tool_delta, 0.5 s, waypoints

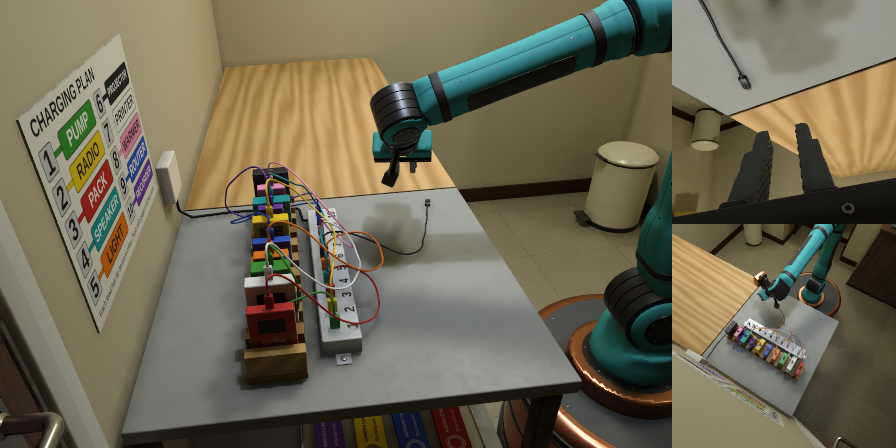R 125 482 991, 14 76 64, -99 5 16, 22. Base. Camera 1399, -2 53 85, 100 4 0

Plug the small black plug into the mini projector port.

R537453560497472505500 B500500500
